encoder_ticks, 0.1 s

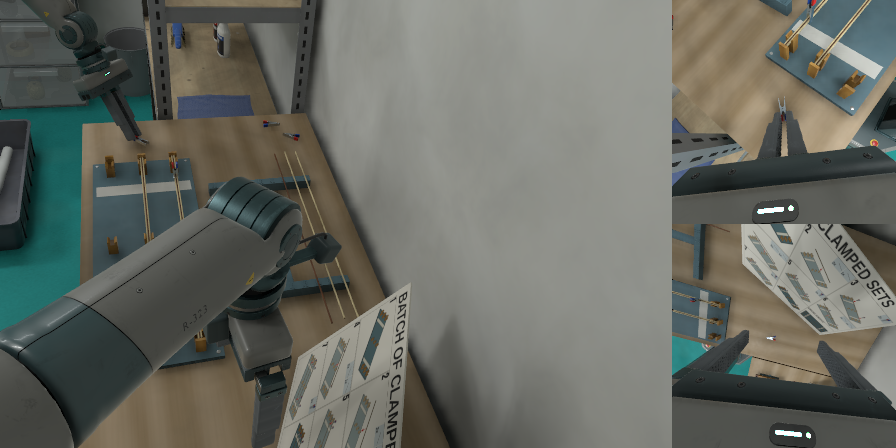R joints -7 97 -1 126 91 -80 37, 396 -493 303, 0 0 -100, 0 -100 0, 128. L joints 19 78 -68 111 -111 23 -21, 409 401 28, 31 -40 -86, -79 -62 0, 9. Torso joints 862. Base. Camera 271 -829 917, 38 62 -69, 90 -41 14
1968,3148,2038,3486,3080,1142,2465,128,2266,2941,1279,3314,789,2309,1811,9,862,0,0,2048

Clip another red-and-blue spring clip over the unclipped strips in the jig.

1974,3147,2033,3487,3080,1141,2465,128,2282,2987,1314,3408,783,2364,1928,7,863,0,0,2048
